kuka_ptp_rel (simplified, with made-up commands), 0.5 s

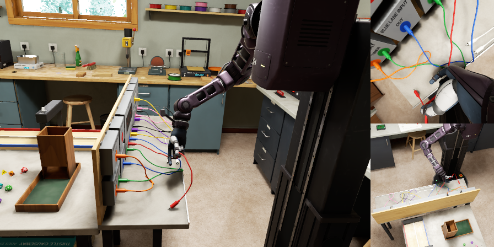R joints -10 53 -26 99 72 -50 93, 310 -201 127, 2 91 -42, 19 -42 -89, 33, tips 9 7 104, 17 68 106, 6 37 58, -8 35 51, -18 34 46. Torso joints 880. Base. Camera 355 652 611, -9 -92 -38, -100 7 6

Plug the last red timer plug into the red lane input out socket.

PTP_REL {A1 -0.02, A2 -1.36, A3 1.05, A4 -4.22, A5 8.90, A6 -1.91, A7 -1.43}
GRIP(33.5)
